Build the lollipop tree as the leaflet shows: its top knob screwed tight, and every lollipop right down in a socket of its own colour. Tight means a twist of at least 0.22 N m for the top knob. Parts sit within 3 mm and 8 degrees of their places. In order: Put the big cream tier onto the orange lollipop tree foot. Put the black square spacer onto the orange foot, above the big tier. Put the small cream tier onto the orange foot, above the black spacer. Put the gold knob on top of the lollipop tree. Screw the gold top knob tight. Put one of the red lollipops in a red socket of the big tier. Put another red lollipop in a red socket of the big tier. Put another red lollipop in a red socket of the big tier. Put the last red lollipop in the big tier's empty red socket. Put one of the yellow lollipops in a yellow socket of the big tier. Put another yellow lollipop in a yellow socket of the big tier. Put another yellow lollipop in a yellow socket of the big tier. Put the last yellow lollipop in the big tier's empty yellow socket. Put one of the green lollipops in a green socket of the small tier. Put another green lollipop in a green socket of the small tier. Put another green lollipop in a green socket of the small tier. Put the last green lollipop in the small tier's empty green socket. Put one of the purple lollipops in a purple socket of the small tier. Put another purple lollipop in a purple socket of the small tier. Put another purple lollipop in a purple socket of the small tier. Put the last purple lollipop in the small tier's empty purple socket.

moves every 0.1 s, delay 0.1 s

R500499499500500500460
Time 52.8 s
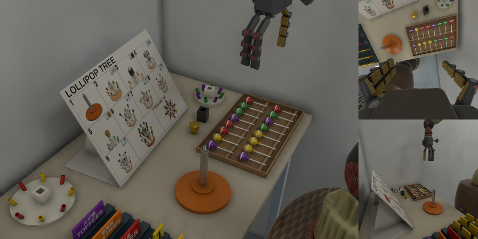C536 R554615472500600499565500576132e579503380

R496500497500500500460
R488503493500500500460
R476507488500499500500
R464512483500498500460
R456515480500498501460
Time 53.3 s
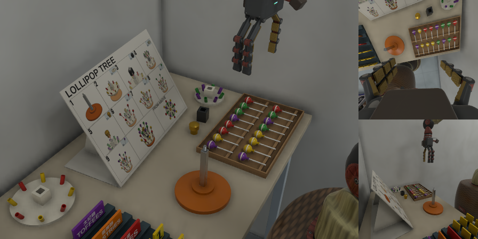C536 R546618469501600499564500577122e578503380

R452516478500498501460
R452516477500498501460
R452517477500498501460
R452517478500499502460
R452516478500499502463
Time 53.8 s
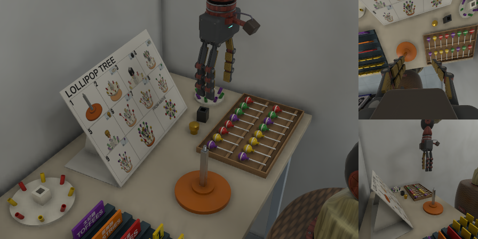C536 R521627458502600500562499579076e572505382

R452516479500498501500
R452517479
R451518480499498502500
R452517480499498502500
R452517481500498502500
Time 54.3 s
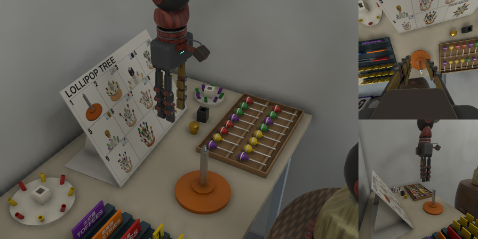C536 R495637447501600500559499581044e560508387

R451517481500498502500
R451517482
R451517483500498501500
R451518484
R451518485499498502500
